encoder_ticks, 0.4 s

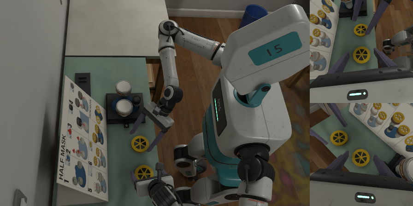R joints 91 30 -103 128 -129 61 65, 406 21 891, 40 41 -82, 71 -71 0, 98. L joints 37 73 -44 127 -85 59 -32, 382 166 896, 16 -61 -78, -97 -26 0, 98. Torso joints 335. Camera 480 571 1975, -10 -57 -82, -99 -1 13
3084,2385,874,3507,580,2745,2791,98,2468,2874,1544,3493,1079,2722,1683,98,335

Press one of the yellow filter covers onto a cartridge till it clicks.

3051,2374,860,3481,541,2734,2792,98,2468,2874,1544,3493,1079,2722,1683,98,335
